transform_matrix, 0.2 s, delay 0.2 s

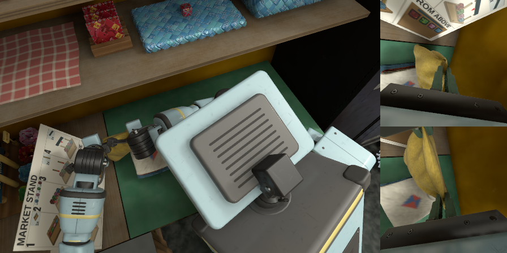R 612 79 218, 68 -19 -70, 65 -28 71, 8. L 661 201 216, 64 -27 -72, 66 -29 69, 7. Base. Camera 127 216 980, 40 -33 -86, -70 -72 -4
right matrix: 0.331 0.650 0.684 0.612 0.941 -0.279 -0.190 0.079 0.067 0.707 -0.704 0.218; gripper: 0.008
left matrix: 0.397 0.660 0.638 0.661 0.918 -0.286 -0.275 0.201 0.001 0.695 -0.719 0.216; gripper: 0.007
base: 0.000 0.000 0.000

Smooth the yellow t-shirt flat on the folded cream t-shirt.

right matrix: 0.321 0.532 0.783 0.629 0.946 -0.227 -0.234 0.061 0.053 0.816 -0.576 0.245; gripper: 0.006
left matrix: 0.396 0.539 0.743 0.679 0.918 -0.236 -0.319 0.184 0.003 0.809 -0.588 0.243
